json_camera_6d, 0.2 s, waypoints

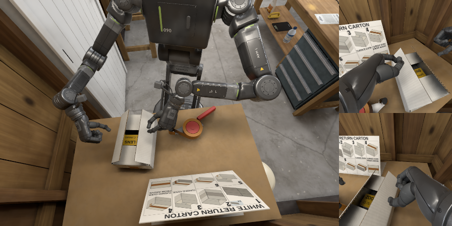R -278 108 708, 65 37 66, -6 89 -45, 10, tips 13 11 123, 20 35 72, 6 35 72, -9 33 67, -20 34 62. L -67 55 732, -55 35 76, 5 -89 45, 0, tips 54 -74 95, 37 -80 126, 6 -36 72, -9 -33 67, -20 -33 62. Base. Camera 874, -4 -45 -89
{"right": {"position": [-0.278, 0.108, 0.708], "rotation": [0.759, -0.254, -0.600, -0.057, 0.892, -0.449], "gripper": 0.010, "thumb": [0.013, 0.011, 0.123], "index": [0.020, 0.035, 0.072], "middle": [0.006, 0.035, 0.072], "ring": [-0.009, 0.033, 0.067], "little": [-0.020, 0.034, 0.062]}, "left": {"position": [-0.067, 0.055, 0.732], "rotation": [-0.837, -0.285, -0.468, 0.051, -0.891, 0.452], "gripper": 0.000, "thumb": [0.054, -0.074, 0.095], "index": [0.037, -0.080, 0.126], "middle": [0.006, -0.036, 0.072], "ring": [-0.009, -0.033, 0.067], "little": [-0.020, -0.033, 0.062]}, "base": [0.000, 0.000, 0.000]}

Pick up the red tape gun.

{"right": {"position": [-0.277, 0.108, 0.708], "rotation": [0.759, -0.254, -0.600, -0.057, 0.892, -0.449], "gripper": 0.010, "thumb": [0.014, 0.009, 0.123], "index": [0.020, 0.034, 0.085], "middle": [0.006, 0.035, 0.076], "ring": [-0.009, 0.033, 0.068], "little": [-0.018, 0.034, 0.062]}, "left": {"position": [-0.067, 0.055, 0.732], "rotation": [-0.837, -0.286, -0.468, 0.051, -0.891, 0.452], "gripper": 0.000, "thumb": [0.053, -0.074, 0.095], "index": [0.038, -0.080, 0.126], "middle": [0.006, -0.035, 0.073], "ring": [-0.009, -0.033, 0.068], "little": [-0.019, -0.034, 0.063]}, "base": [0.000, 0.000, 0.000]}
